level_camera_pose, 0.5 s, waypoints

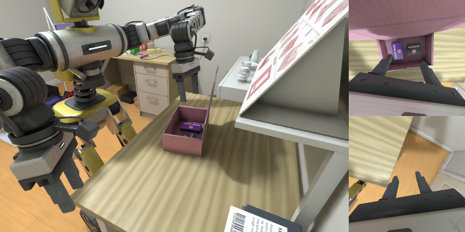R -200 312 226, 14 98 -10, 17 -12 -98, 45. L 52 287 620, 14 98 -11, -58 -1 -82, 76. Base. Camera 473, -1 52 85, 100 1 0
R450578307514598490517488402045 L513572405514598489442499418076 B500500500

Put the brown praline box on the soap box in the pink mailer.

L525557430521595475438493422076
